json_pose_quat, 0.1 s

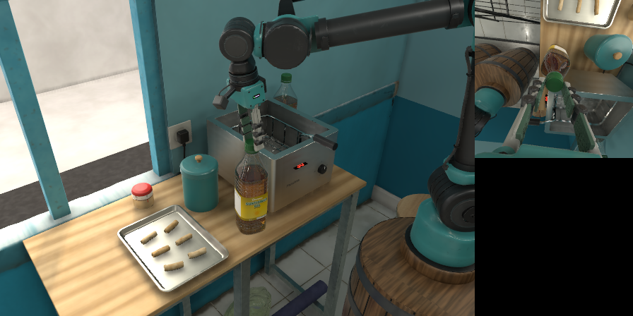R 598 289 284, -2 -16 -99, 99 -11 0, 35. Camera -51 856 780, 66 -52 -54, -63 -78 0
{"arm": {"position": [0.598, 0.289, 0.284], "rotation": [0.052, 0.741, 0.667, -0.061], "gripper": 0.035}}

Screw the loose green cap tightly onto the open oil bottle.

{"arm": {"position": [0.599, 0.288, 0.275], "rotation": [0.053, 0.745, 0.662, -0.061], "gripper": 0.000}}
